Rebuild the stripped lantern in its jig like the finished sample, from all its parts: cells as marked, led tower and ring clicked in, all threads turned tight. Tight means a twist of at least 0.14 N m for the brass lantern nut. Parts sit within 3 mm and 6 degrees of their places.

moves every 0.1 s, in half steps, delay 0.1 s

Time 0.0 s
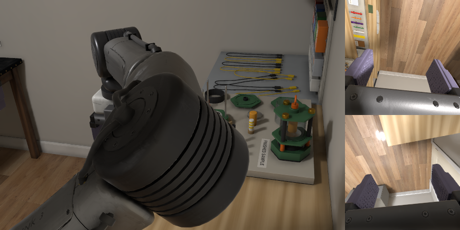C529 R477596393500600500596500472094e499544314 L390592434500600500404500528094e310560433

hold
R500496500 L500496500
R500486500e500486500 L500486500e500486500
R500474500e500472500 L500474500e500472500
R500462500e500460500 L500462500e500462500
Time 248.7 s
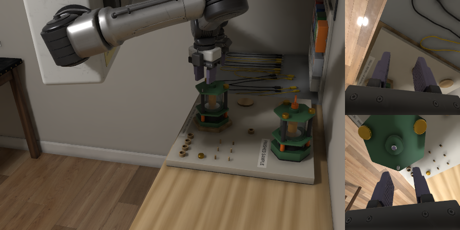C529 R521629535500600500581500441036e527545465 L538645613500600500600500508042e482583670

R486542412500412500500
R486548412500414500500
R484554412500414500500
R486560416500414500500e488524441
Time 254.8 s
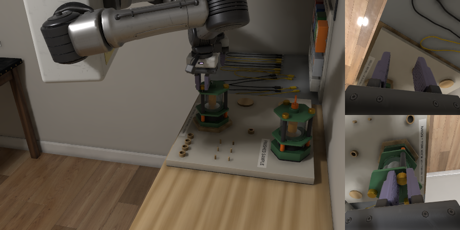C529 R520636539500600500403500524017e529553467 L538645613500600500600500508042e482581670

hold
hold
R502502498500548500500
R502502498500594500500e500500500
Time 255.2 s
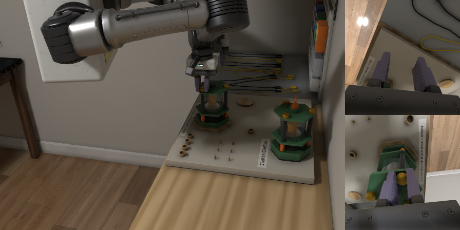C529 R519637539500600500403500524017e529553466 L538645613500600500600500508042e482581670

R500502500500614500500
R500502500500616500500
R500502500500616500500e500498502
R500502500500616500500
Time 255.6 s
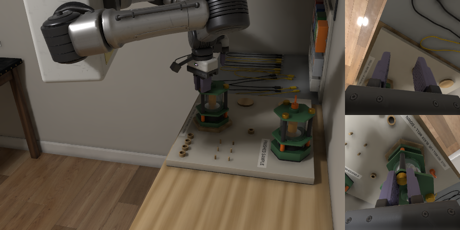C529 R520637539500600500445500583017e529554466 L538645613500600500600500508042e482581670

R500502500500616500500
R500502502500616502500e500502500
R500502502500616502500
R500502502500616500500
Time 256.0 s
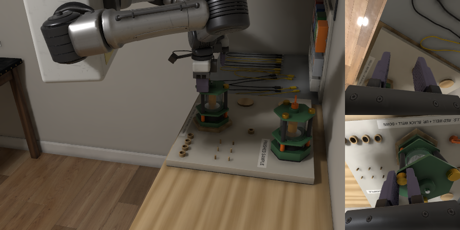C529 R520637538500600500526500597017e529554466 L538646613500600500600500508042e482582670

R500502502500618500500
R500500502500618500500e500500502
R500500504500616500500
R502502504500616500500
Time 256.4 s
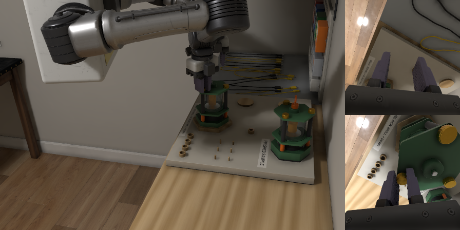C529 R519637538500600500590500544017e529554466 L538646613500600500600500508042e482582670

R502502502500616500500e502504500
R502502502500616500500
R502502502500616500500e500498500
R502502502500616498500
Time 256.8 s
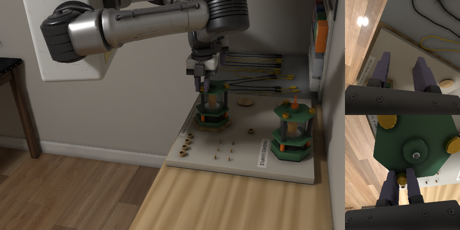C529 R519637538500600500593500463017e529555466 L538645613500600500600500508042e482581670

R502502502500616498500
R504500502500616500500e500502498
R504500502502616500500
R504500502500616498500
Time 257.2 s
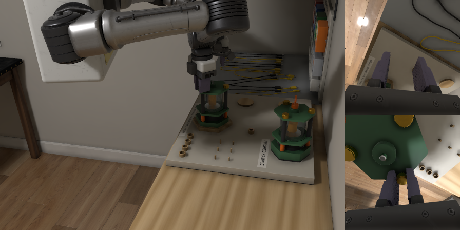C529 R519637538499600500534500406017e529555466 L538646613500600500600500508042e482582670

R502502502500616498500e500500500
R502502500500616500500
R504500500500616500500
R504500500500608500510
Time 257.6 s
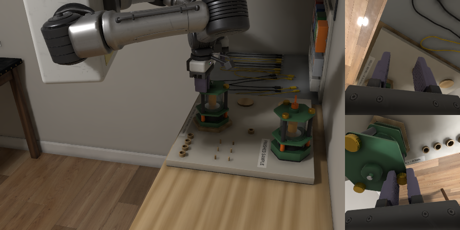C529 R519637539500600500452500412017e529555466 L538646613500600500600500508042e482582670

R502500500500568498508
R502500500500528498500
hold
R500500500500492500500e500492504
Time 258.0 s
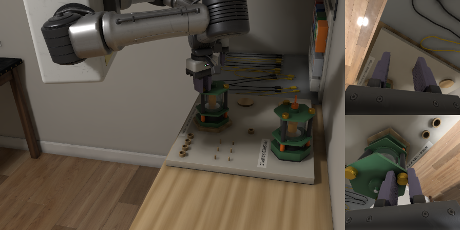C529 R519637539500600500415500448025e529556465 L538645613500600500600500508042e482582670

R500500500500450500500e500490504
R500500500500408500500
R500500500500386500500
R500500500500382500500e500496502
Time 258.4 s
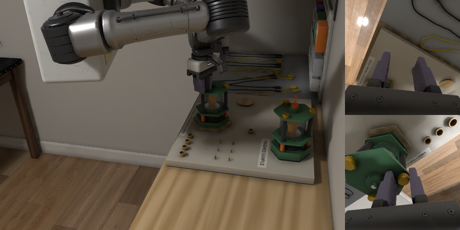C529 R520637539500600500437500422025e529555466 L538645613500600500600500508042e482582670

R500500500500380500500
R500500500500382500500
R500500500500382500500e500498502
R500500500500380500500
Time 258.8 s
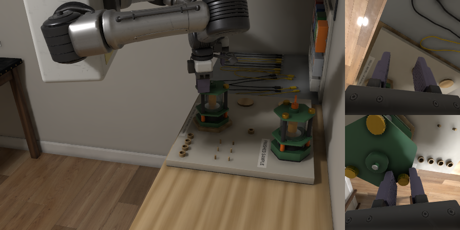C529 R520637539500600500518500402025e529555466 L538645613500600500600500508042e482581670

R500500500500380500500
R500500500500380500500e500496502
R500498500500382500500
R500498500500382500500
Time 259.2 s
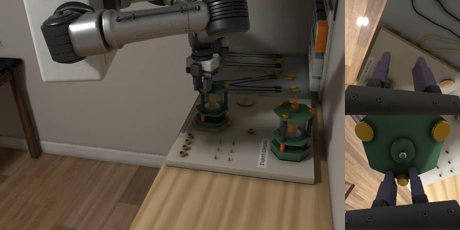C529 R519637539500600500587500451025e529555466 L538645613500600500600500508042e482581670

R500500500500382500500e500498502
R500500500500380500500
R500500500500380500500e500496502
R500500500500382500500
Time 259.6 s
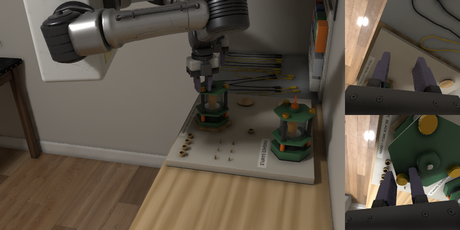C529 R520637539500600500594500535025e529554466 L538645613500600500600500508042e482581670

R500500500502382500500e500498500
R500500500502382500500
R500500500500380500500
R500500500500380500500e500498504
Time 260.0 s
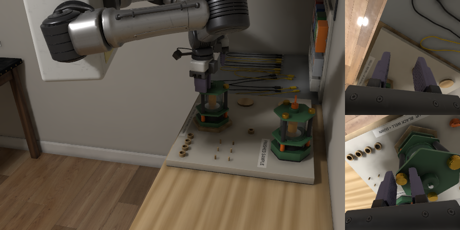C529 R520637539500600500534500594025e529554466 L538645613500600500600500508042e483581670

R500500500500382500500
R500500500500382498500
R500500500500382500500e500498500
R500498500500382500487
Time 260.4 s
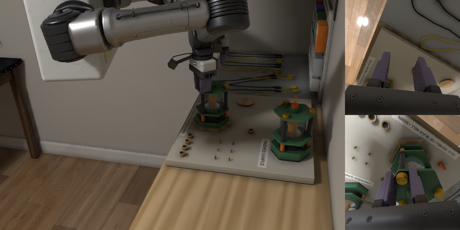C529 R520637539500600500450500586025e529554466 L538645613500600500600500508042e483581670

R500498500502380500500e498496498
R500500500502388500500
R500500500500430500500
hold
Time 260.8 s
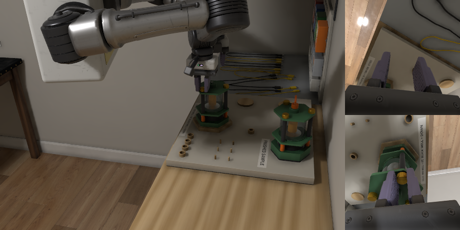C529 R519637539500600501402500519018e529554466 L538646613500600500600500508042e482582670

R502500500500496500500
R502500500500500500494
hold
hold
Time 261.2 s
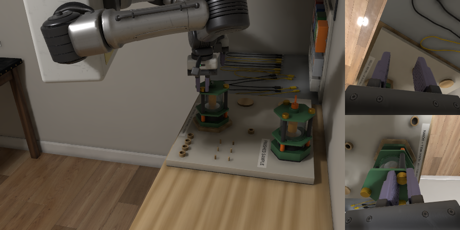C529 R519637539500600500400500508017e529554466 L538645613500600500600500508042e482581670

R500500500500548500500e500496504
R500500500500596500500
R500500500500616500500
R500500500500618500500e500500502
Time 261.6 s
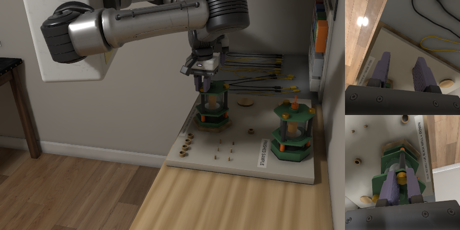C529 R520637539500600500413500550017e529554466 L538645613500600500600500508042e482581670

R500500500500620500500
R500500500500620500500
R500500502500620500500e500500502
R500500502500618502500
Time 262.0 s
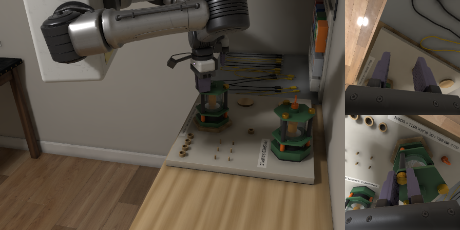C529 R520637538500600500482500598017e529554466 L538645613500600500600500508042e482581670

R500500502500618500500e500498502
R500500502500620500500
R500500502500620500500e500498502
R500502502500618500500
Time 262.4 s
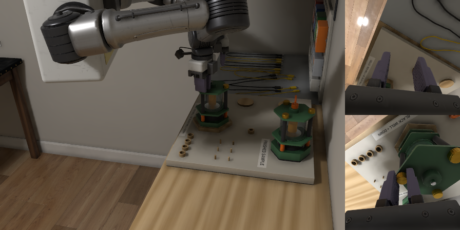C529 R520637538500600500564500577017e529554466 L538645613500600500600500508042e482581670

R500502502500618500500
R500502502502618500500e500500498
R502502502502620500500
R502502502500620500500
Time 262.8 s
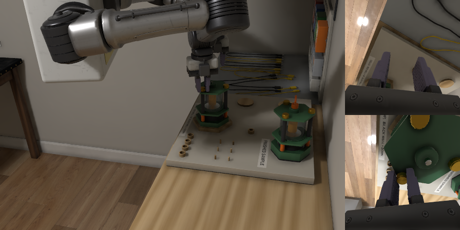C529 R519637538500600500600500501017e529554466 L538645613500600500600500508042e482581670

R502502504500620500500e500502500
R502502502500618500500
R504502502500618500500
R504502502500620500500e502504498
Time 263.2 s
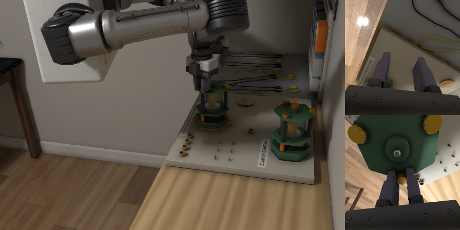C529 R519637538500600500565500424017e529554466 L538646613500600500600500508042e482582670

R504502502500620498500
R502502502500618498500e500498500
R502502500500618498500
R502502500500620500500
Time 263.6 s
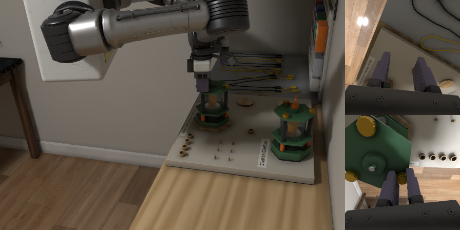C529 R519637539500600500484500401017e529555466 L538646613500600500600500508042e483581670

R504502500500620500500e500502498
R504502500500612500510
R502502500500570498508
R502502500500526498500
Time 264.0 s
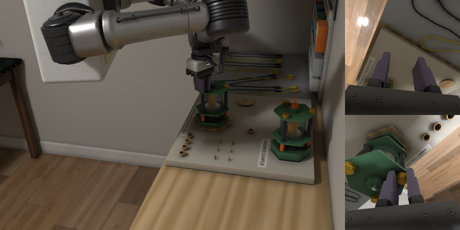C529 R519637539499600500417500444017e529556466 L538646613500600500600500508042e482582670

R502500500500504500500
R500500500500492500500
R500500500500452500500
R500500500500408500500e500496502
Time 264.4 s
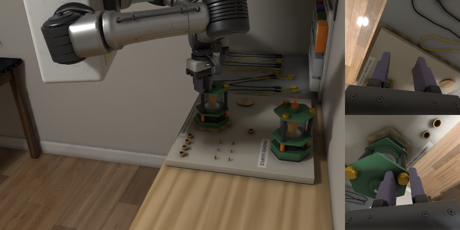C529 R520637539500600500418500443025e529556466 L538645613500600500600500508042e482582670

R500498500500386500500
R500498500500382500500e500494502
R500500498500380500500
R500500500500380500500
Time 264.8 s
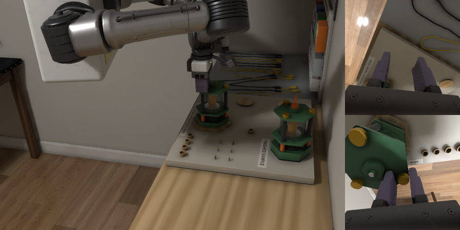C529 R519637539500600500486500401025e529555466 L538645613500600500600500508042e482581670

R500502500500382500500e500496502
R500500500500382500500
R500500500500380500500
R500500500500380500500e500498502
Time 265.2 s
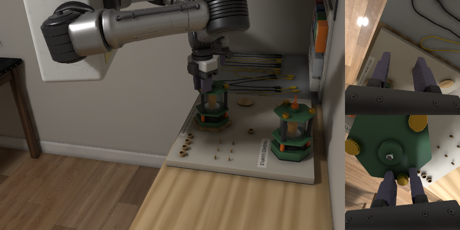C529 R520637539500600500567500425025e529555466 L538645613500600500600500508042e482581670

R500500500500382500500
R500498500500382500500
R500500500500380500500e500498502
R500500500500380500500
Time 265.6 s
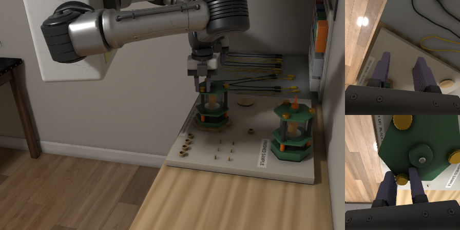C529 R519637539500600500600500503025e529555466 L538645613500600500600500508042e482581670

R500500500500382500500e500496502
R500500500500382500500
R500500500500380500500e500498500
R500500500500380500500
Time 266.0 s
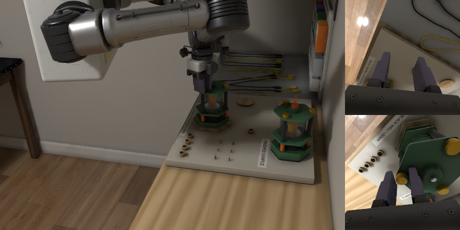C529 R520637539500600500562500578025e529554466 L538645613500600500600500508042e482581670

R500500500502382500500e498492502
R500500500502382500500
R500498500500382500500
R500498500500382500500e500496502
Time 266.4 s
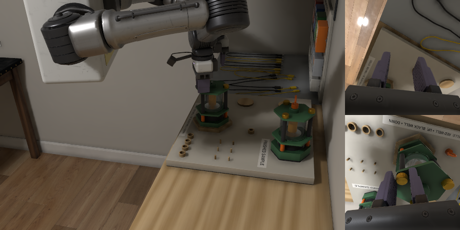C529 R519637539500600500480500598025e529554466 L538646613500600500600500508042e482582670

R500500500500382500500
R500500500500380498487
R500500500500380500500
R500500500500390500500e500496502
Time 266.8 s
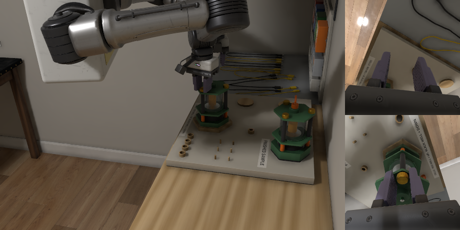C529 R519637539500600500412500548025e529554466 L538645613500600500600500508042e482582670

R502500500500430500500
R500500500500472500500
hold
hold
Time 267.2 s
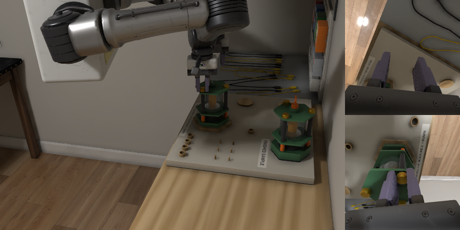C529 R519637539500600500400500507017e529553467 L538646613500600500600500508042e482581670

R502500500500502500494
hold
hold
R500500500500548500500
R500500500500596500500
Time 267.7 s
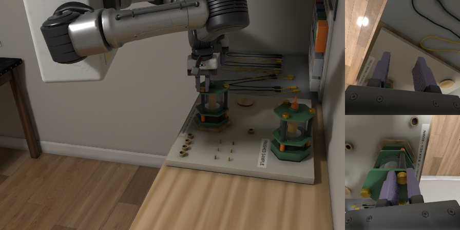C529 R519637539500600500400500508017e529553467 L538645613500600500600500508042e482581670

R500500500500616500500e500500500
R500500500500618500500
R500500500500620500500
R500500502500618500500e500498502
